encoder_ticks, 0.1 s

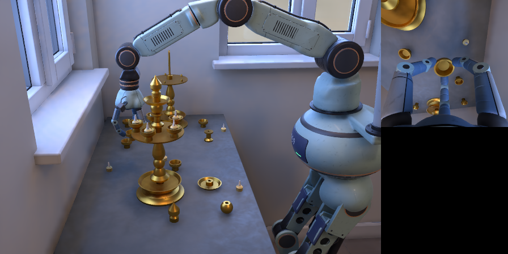R joints -1 55 59 1 59 42, 656 14 142, 3 1 -100, 75 -66 1, 37, tips 0 -27 146, 22 13 146, -23 13 146. Torso joints 308. Base. Camera 521 1183 648, -5 -92 -39, -100 5 -1
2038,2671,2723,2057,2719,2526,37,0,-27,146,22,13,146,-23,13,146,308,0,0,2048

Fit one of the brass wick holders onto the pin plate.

2048,2635,2766,2045,2727,2554,22,0,-17,142,10,5,141,-10,6,141,308,0,0,2048
